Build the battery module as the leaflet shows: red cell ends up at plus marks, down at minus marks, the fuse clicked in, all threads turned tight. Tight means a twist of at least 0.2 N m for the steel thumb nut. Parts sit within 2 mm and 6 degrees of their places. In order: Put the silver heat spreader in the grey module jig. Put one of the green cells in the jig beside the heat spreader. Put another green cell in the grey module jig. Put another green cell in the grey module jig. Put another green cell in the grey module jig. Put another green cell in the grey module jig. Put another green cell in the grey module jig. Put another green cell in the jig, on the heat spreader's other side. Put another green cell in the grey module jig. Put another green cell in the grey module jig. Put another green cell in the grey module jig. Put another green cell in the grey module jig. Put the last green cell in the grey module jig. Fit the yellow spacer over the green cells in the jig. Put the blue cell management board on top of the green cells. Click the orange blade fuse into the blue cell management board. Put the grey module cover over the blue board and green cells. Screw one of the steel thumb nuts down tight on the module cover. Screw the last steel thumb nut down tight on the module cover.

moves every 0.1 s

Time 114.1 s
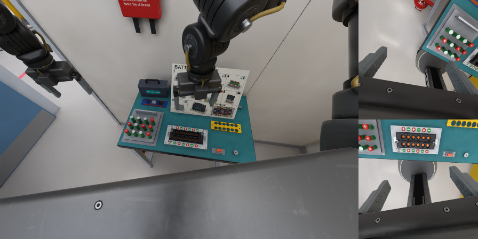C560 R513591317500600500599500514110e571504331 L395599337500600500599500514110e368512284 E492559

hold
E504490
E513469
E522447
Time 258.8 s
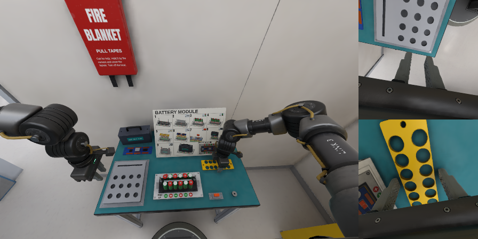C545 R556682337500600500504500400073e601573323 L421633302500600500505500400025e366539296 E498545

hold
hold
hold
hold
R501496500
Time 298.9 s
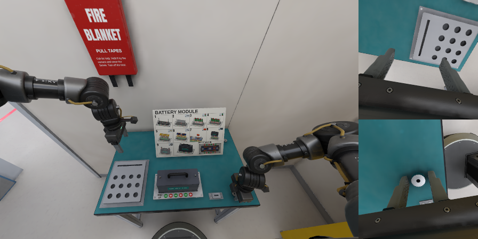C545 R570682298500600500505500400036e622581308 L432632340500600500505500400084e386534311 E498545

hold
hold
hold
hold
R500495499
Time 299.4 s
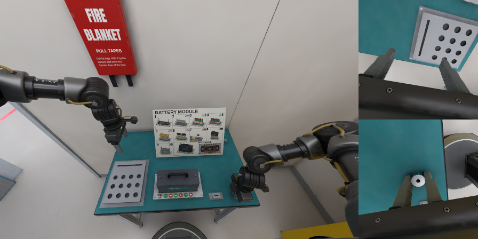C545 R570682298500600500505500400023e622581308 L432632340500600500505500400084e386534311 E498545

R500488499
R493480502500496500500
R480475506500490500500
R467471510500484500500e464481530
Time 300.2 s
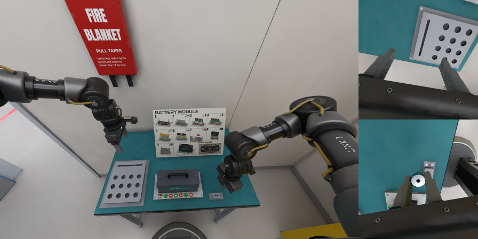C545 R551663304500600500537500407023e602567324 L432633340500600500505500400084e386534311 E498545

R457469512500479500500
R457469512500479500500
R456470513500479500500
R459474512500481500500
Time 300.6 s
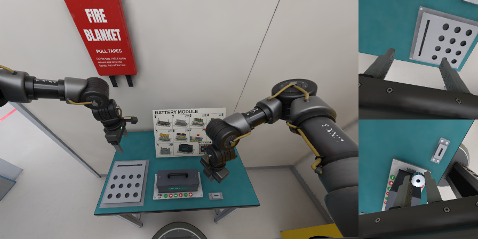C545 R533651309500600500562500421023e584557330 L432633340500600500505500400084e386535311 E498545

R464479511500482500500
R474491508500486500500
R485505504
R493512502
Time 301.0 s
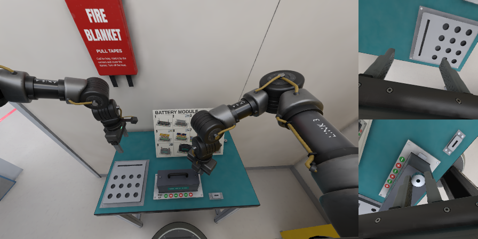C545 R522647312500600500576500435023e573553332 L432633340500600500505500400084e386535311 E498545

hold
hold
hold
hold
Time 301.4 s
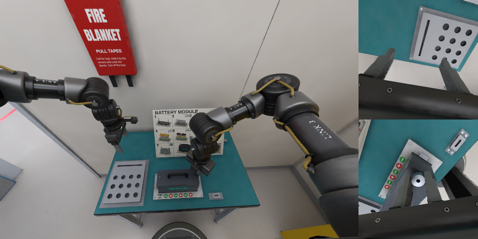C545 R521649312500600500576500434023e573555332 L432633340500600500505500400084e386535311 E498545

R499500498
R498501497
R497501495
R496501495
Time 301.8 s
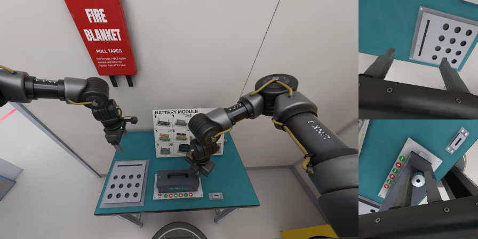C545 R520649311500600500575500434023e571556332 L432633340500600500505500400084e386535311 E498545

R496501495
R497502496
R498503497
R499505498
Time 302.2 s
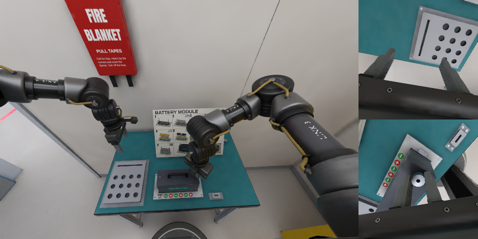C545 R519650310500600500575500434023e570557332 L432633340500600500505500400084e386535311 E498545

R500505499
R500505500
R500503500
hold
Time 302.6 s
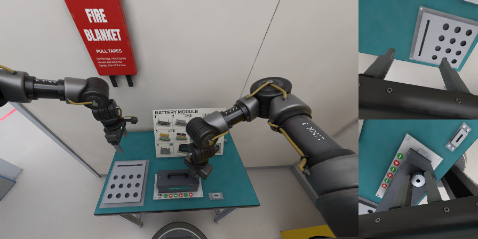C545 R519652310500600500575500434023e569558332 L432633340500600500505500400084e386535311 E498545

R500500500
hold
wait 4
R500500500500523500500e496489501
R500500500500546500500
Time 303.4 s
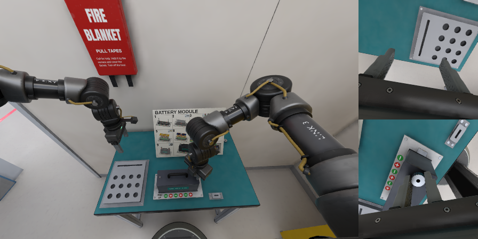C545 R519652310500600500562500421023e569557332 L432632340500600500505500400084e386534311 E498545

R500500500500558500500
R500500500500560500500
R500500500500559500500e501503500
R500500500500559500500
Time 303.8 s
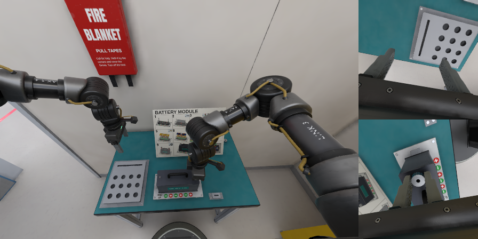C545 R519652310500600500485500401023e569557332 L432632340500600500505500400084e386534311 E498545

R500500499500560500500e497496500
R500500499500560500500e497491501
R500500499500560500500
R500500499500560500500
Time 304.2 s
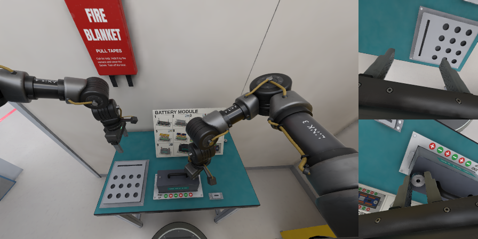C545 R519652309500600500417500444023e568555332 L432633340500600500505500400084e386534311 E498545

R500500499500560500500e501503500
R500500499500560500500
R500500499500560500500
R500500499500561500500e501502500
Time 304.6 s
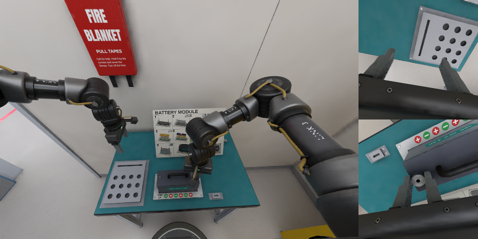C545 R519652309500600500403500523023e569557332 L432633340500600500505500400084e386535311 E498545

R500500499500560500500e497491501
R500500499500560500500
R500500499500560500500
R500500500500560500500e503505500
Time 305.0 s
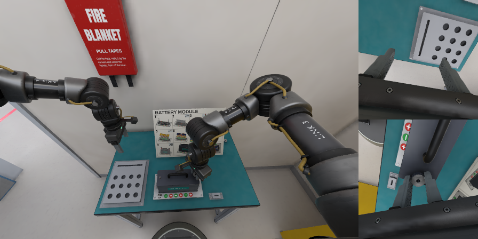C545 R519652309500600500451500587023e569556332 L432633340500600500505500400084e386535311 E498545

R500500500500559500500
R500500500500560500500e503504500
R500500500500561500500
R500500499500561500500e497495500
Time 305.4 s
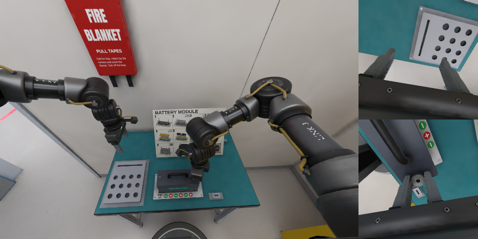C545 R519652310500600500531500595023e569558332 L432633340500600500505500400084e386535311 E498545

R500500500500559500500e495490500 Le500500500
R500500500500556500500
R500500500500537500500
R500500500500516500500
